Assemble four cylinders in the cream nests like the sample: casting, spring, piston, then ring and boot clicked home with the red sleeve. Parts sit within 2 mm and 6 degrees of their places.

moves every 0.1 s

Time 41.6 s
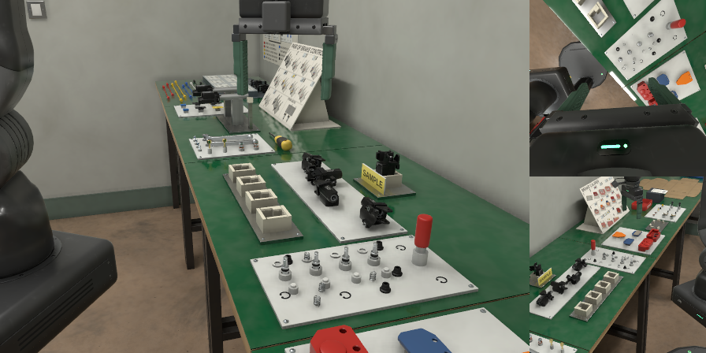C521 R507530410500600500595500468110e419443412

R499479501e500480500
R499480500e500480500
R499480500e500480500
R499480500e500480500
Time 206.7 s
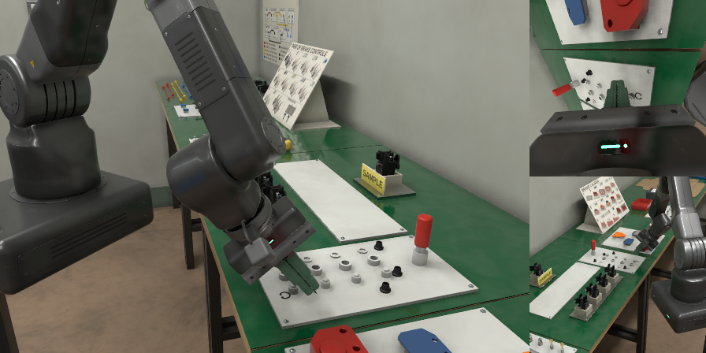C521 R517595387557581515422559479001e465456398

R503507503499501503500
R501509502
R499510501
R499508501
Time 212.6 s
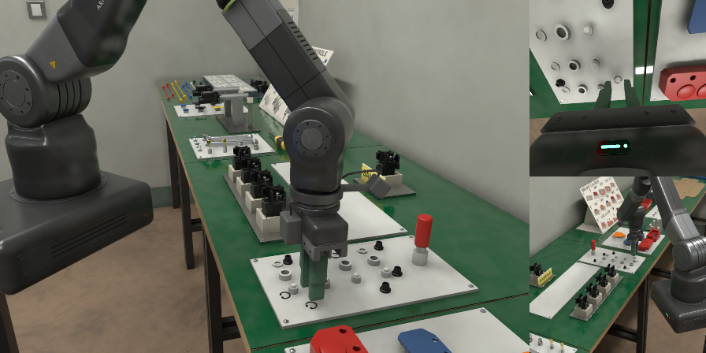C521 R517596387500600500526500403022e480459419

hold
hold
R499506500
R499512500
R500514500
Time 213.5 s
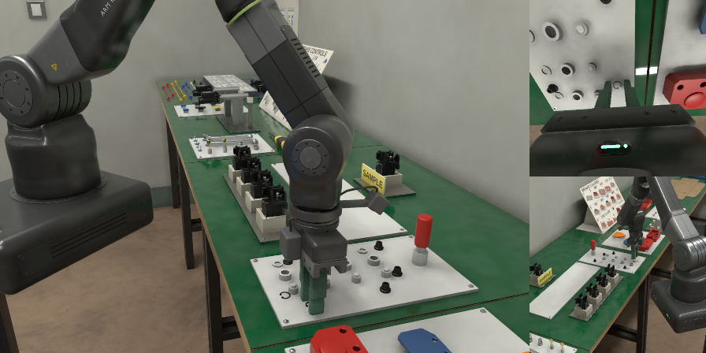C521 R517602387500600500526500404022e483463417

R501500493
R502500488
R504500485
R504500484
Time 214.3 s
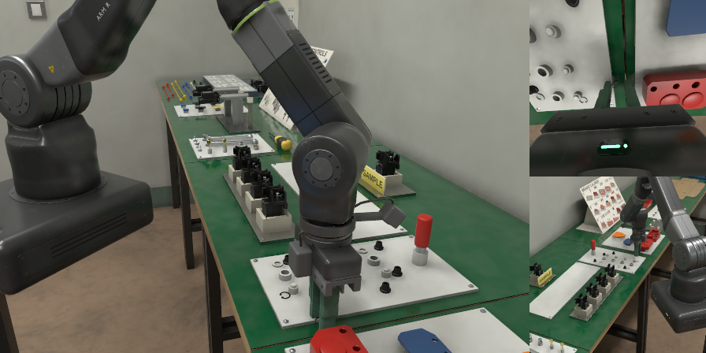C521 R520602377500600501526501404023e483465412

hold
hold
R499500502
R499498503
R499492503
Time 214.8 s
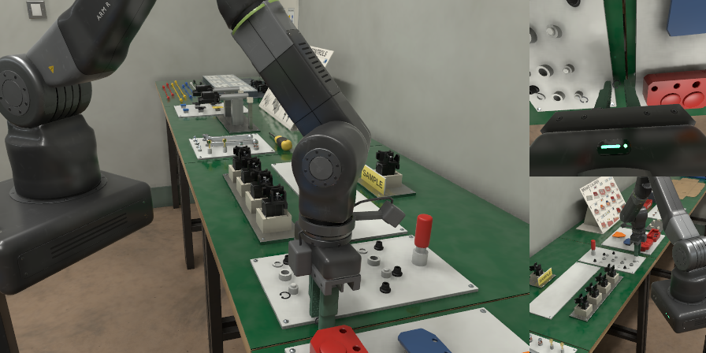C521 R519602378500600500526500404022e483465412

R499486501500504500500
R499489500500522500500
R500496500500541500500
R500499501500549500500
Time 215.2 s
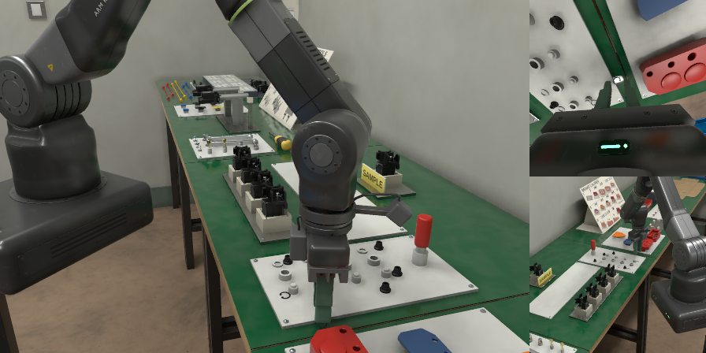C521 R519598378500600500485500401022e481463413

R499499501500551500500
R499499501499552500500
R500499501499552500500
R500500501500551500500
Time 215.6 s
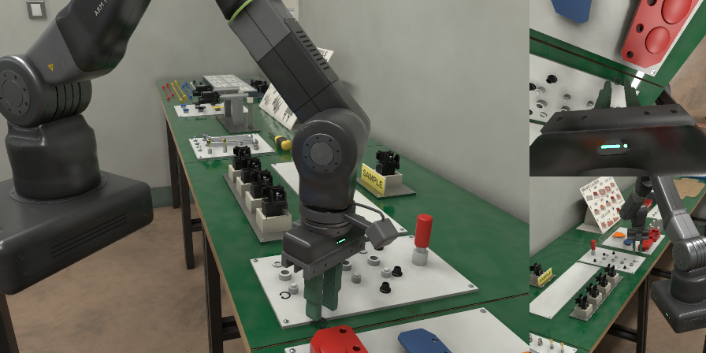C521 R519598378500600500419500441022e481462413

R500500499500548500500
R500504497500530500500
R501509495500510499500
R500511497
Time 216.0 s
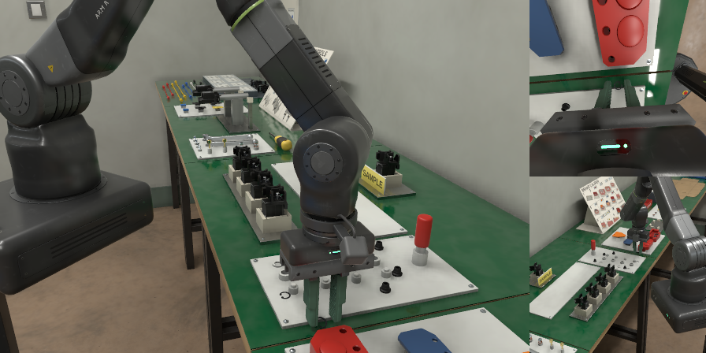C521 R520601376500600500403500474022e482464412

R499509500
R499506502
R499504503
hold
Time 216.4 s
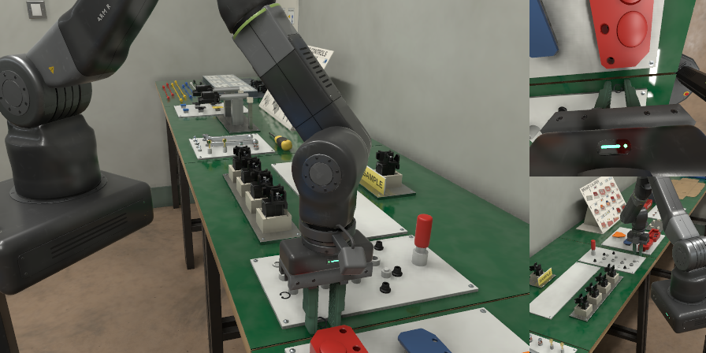C521 R520604377500600500404500474022e484466411

hold
R499500501500500500491
hold
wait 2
R500499501
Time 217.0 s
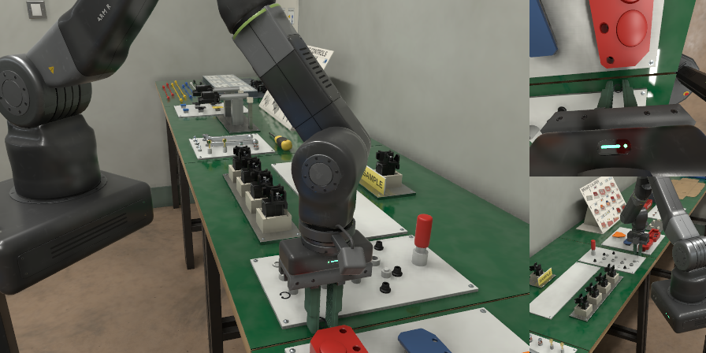C521 R520604377500600500404500474016e484466411

R500492500500500500496
R500484500
R499481500
R499484500
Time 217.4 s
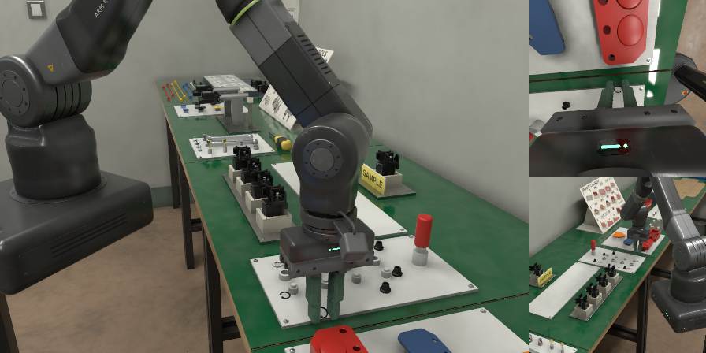C521 R520598377500600500404500474016e481463412

R500491500
hold
hold
hold
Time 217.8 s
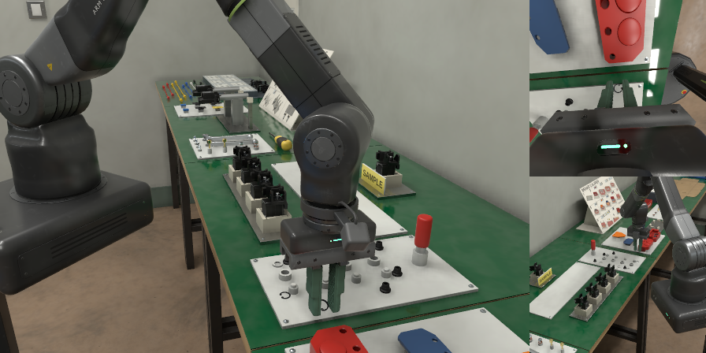C521 R520596377500600500404500474016e480462413

R497497508500497500500
R495495517500493500500
R494491528500488501500
R493489536500485501500
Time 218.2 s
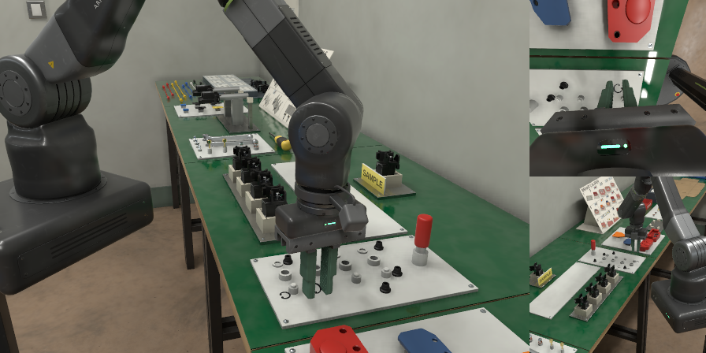C521 R518593386499600500408499461016e479459417

R492488541500483500500
R491488542500482500500
R491487542500482501500
R492487542500482501500
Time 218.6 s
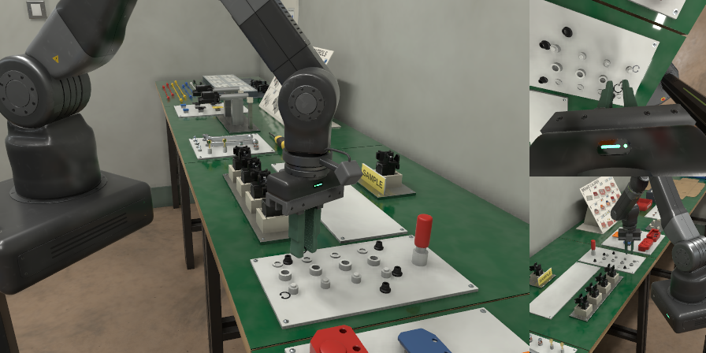C521 R515588404499600499422499438016e475451429

R491488541501482501500
R491488541501482501500
R491488542501482501500
R491488542501483501500
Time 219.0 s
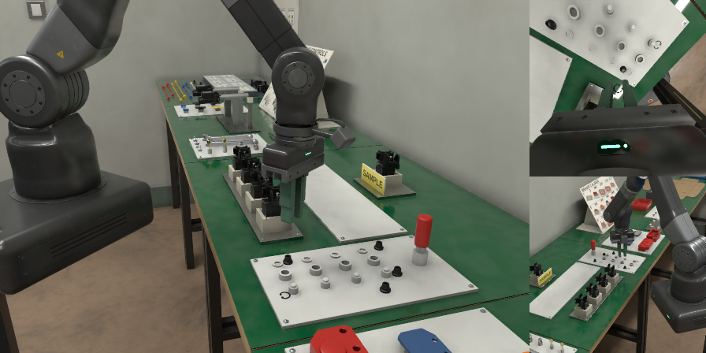C521 R511583422498600499442498418016e469446441

R491488541501483501500
R491489541501482501500
R491493542501482501500
R491496542501482501500
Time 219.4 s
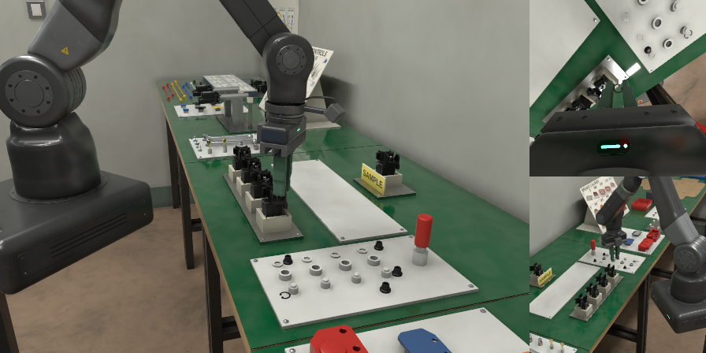C521 R508579441496600499467498406016e464442451

R491498541501482501500
R491499541501483500500
R491500541501483500500
R491499540501482501500
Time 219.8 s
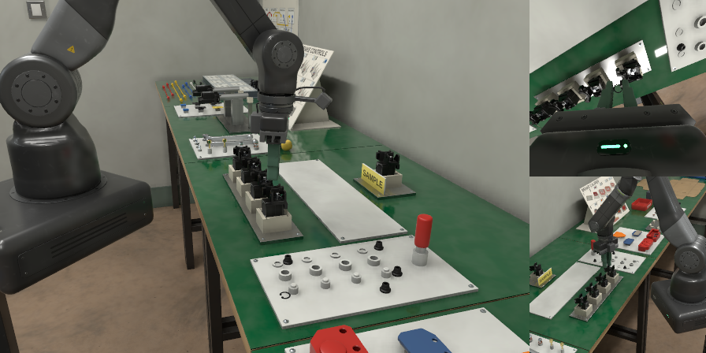C521 R504579459496600499493499400016e460441461

R492499535501483501500
R493500529501486501500
R495504519501491500500
R497507511501497500500
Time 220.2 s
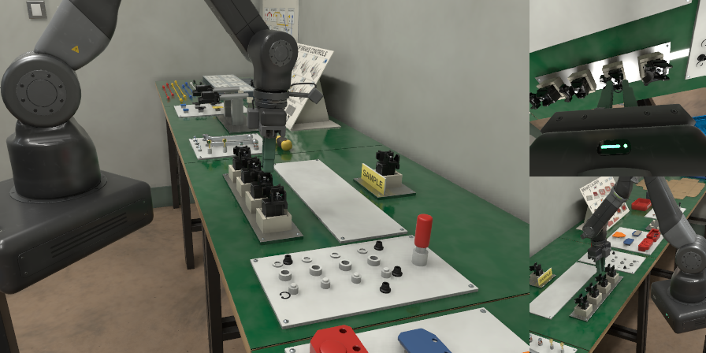C521 R502580470495600499511500401016e459441468

R498506505
R499503501
R499501499
hold
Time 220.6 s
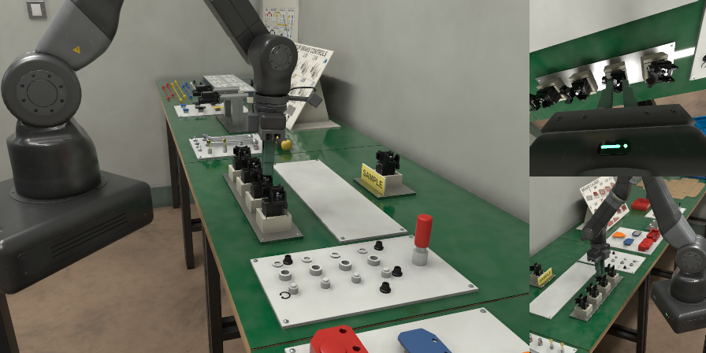C521 R502582471495600500511500401016e460442469

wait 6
R499499499
hold
hold
hold
R499500500500500500510
R499500500500500500506
hold
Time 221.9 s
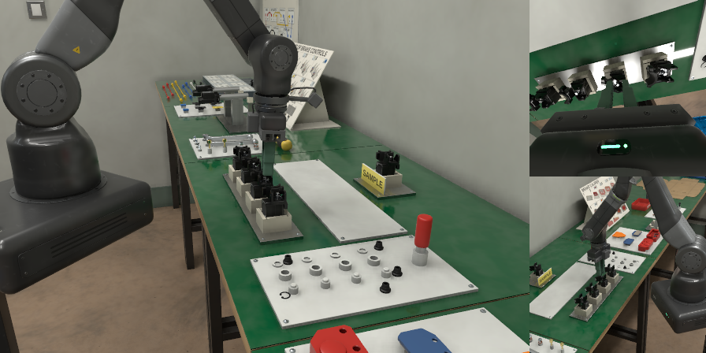C521 R502582470495600500511500401016e460442469

R499499500
hold
hold
hold
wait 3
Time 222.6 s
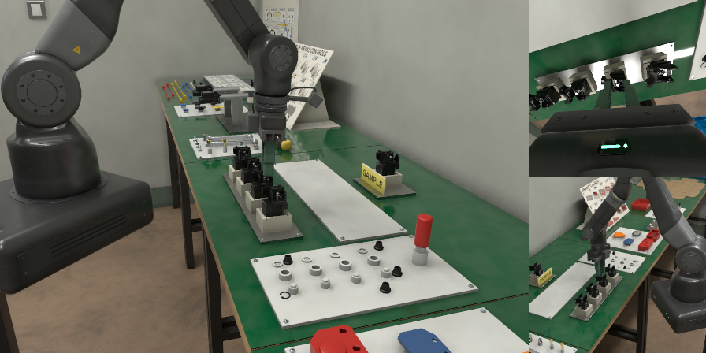C521 R502582470495600500511500401022e460442469

R500494495500499499500
R500489487500497499500
R500491473500496500500
R502497460500495500500
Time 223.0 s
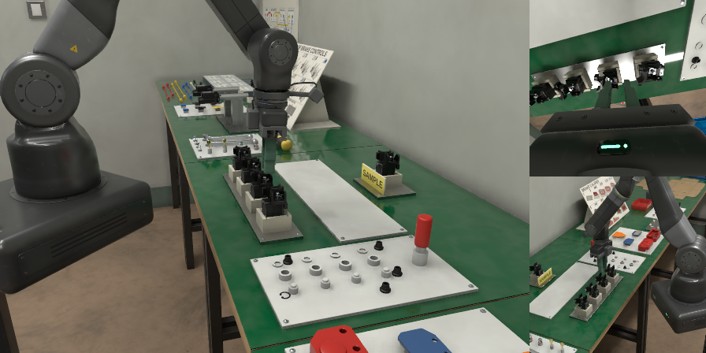C521 R503579464495600499514500401022e458440465

R503499453500495499500
R502500451500495499500
R501501450500494499500
R502504451500494499500
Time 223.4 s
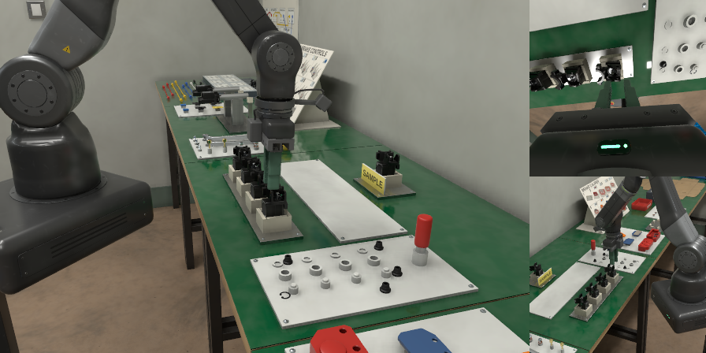C521 R504579443496600500522501403022e461440453

R502509452500494499500
R502514453500494499500
R502517454499495498500
R503517454499495498500
